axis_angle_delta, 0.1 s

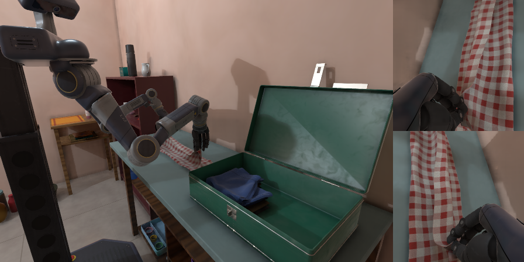R 525 -219 94, -10 -14 -99, 60 78 -17, 0, tips 16 47 121, 26 53 125, 4 54 125, -13 47 122, -28 50 109. L 536 148 96, -10 13 -99, -61 77 17, 0, tips 15 -51 120, 22 -55 125, 4 -52 124, -13 -49 121, -28 -51 109. Base. Camera 5 -975 450, 54 79 -28, 82 -57 -3

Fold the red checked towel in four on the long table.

right position: -1.8 0.0 0.6; rotation: 0.92 -0.39 -0.06 0.7; thumb: 0.3 2.0 -1.1; index: -0.6 -1.5 -0.7; middle: 0.1 -0.8 -0.4; ring: 0.0 0.0 0.0; little: 0.0 0.0 0.0
left position: -1.7 0.0 0.7; rotation: -0.92 -0.40 -0.02 0.7; gripper: 0.0; thumb: 0.3 -1.6 -0.8; index: -0.2 1.5 -0.7; middle: 0.1 0.6 -0.3; ring: 0.0 0.0 0.0; little: 0.0 0.0 0.0
base: 0.0 0.0 0.0
